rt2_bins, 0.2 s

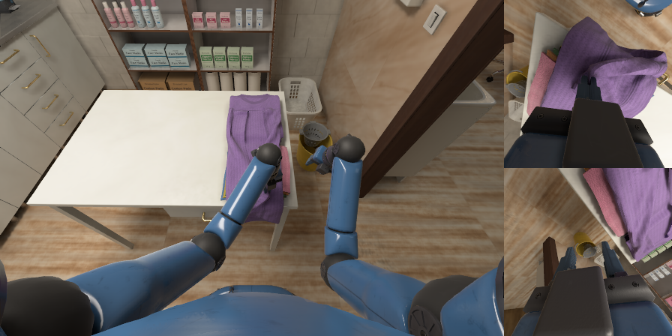R 560 -240 941, 41 10 -91, 45 85 29, 51. L 511 -58 859, 5 -2 -100, -30 95 -4, 4. Base. Head 0 55. Camera 103 0 1582, 57 0 -82, 0 -100 0

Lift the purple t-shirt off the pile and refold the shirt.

0 128 128 128 128 128 128 117 128 129 128 128 128 127 204 128 128 128 128 128
